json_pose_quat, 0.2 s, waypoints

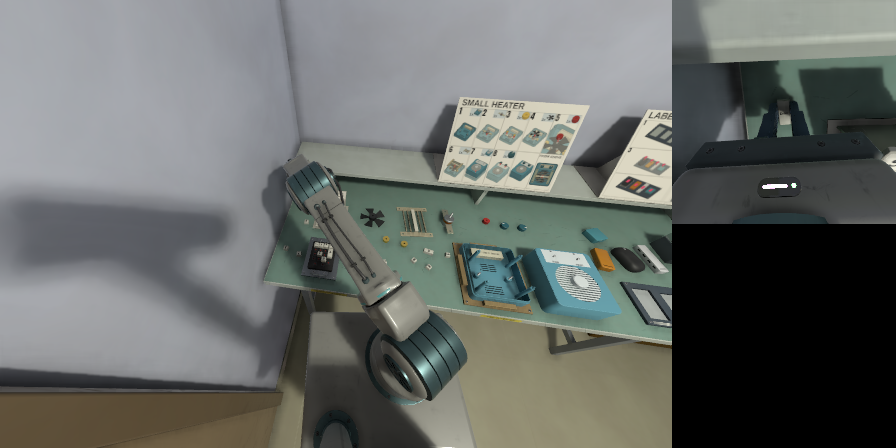R 718 297 16, 29 -3 -96, -9 -100 0, 17. Base. Camera -2 151 767, 60 1 -80, 1 -100 0
{"arm": {"position": [0.718, 0.297, 0.016], "rotation": [0.007, 0.988, -0.044, 0.149], "gripper": 0.017}, "base": [0.000, 0.000, 0.000]}

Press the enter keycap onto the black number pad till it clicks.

{"arm": {"gripper": 0.013}}
